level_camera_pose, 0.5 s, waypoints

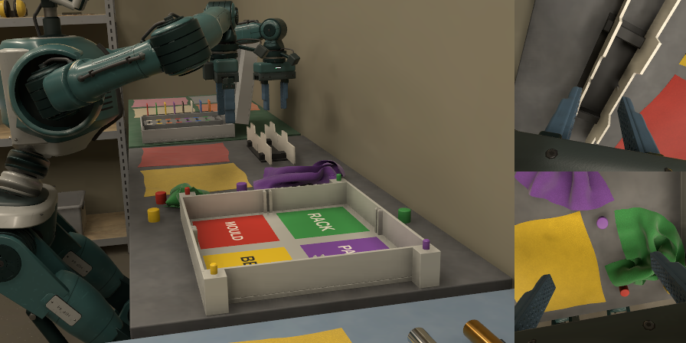R -77 217 1348, 0 100 0, 20 0 -98, 110. L 41 260 1733, -1 100 0, -91 -1 -40, 43. Base. Camera 401, -1 25 97, 100 4 0
R481554587500600500520500402110 L510565683499600500409499460043 B500500500

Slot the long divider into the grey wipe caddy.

L514573683500600500402500480040
